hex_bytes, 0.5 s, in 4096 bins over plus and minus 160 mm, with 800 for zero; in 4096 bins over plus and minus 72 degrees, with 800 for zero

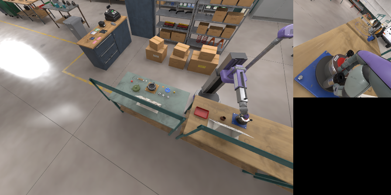R 1246 1483 427, -1 100 0, 92 1 -39, 32, tips 15 24 122, 24 71 123, 6 71 123, -8 32 78, -18 32 70. Base. Camera 1626, -8 88 47, 100 9 0

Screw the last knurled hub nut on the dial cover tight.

8068007FB8017F72A1C877FF8428007FD7998018007BF800800800800800800800800800800
